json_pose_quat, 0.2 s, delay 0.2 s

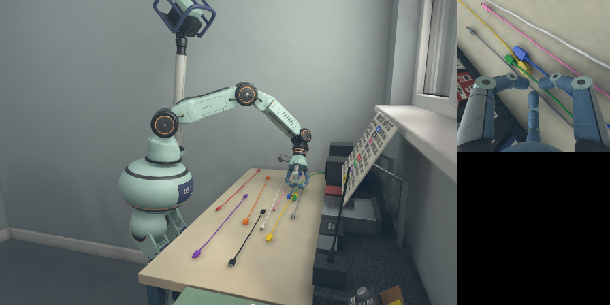R 532 157 30, -1 -58 -82, 2 82 -58, 17, tips 0 -17 133, 14 8 133, -15 8 133. Base. Camera 692 -1206 487, -32 92 -21, 95 32 -3
{"arm": {"position": [0.532, 0.157, 0.030], "rotation": [0.001, -0.010, -0.953, 0.303], "gripper": 0.017, "thumb": [0.000, -0.017, 0.133], "index": [0.014, 0.008, 0.133], "middle": [-0.015, 0.008, 0.133]}, "base": [0.000, 0.000, 0.000]}

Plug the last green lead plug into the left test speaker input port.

{"arm": {"position": [0.533, 0.156, 0.016], "rotation": [0.000, -0.010, -0.953, 0.302], "gripper": 0.007, "thumb": [0.000, -0.012, 0.133], "index": [0.009, 0.005, 0.133], "middle": [-0.011, 0.006, 0.133]}}
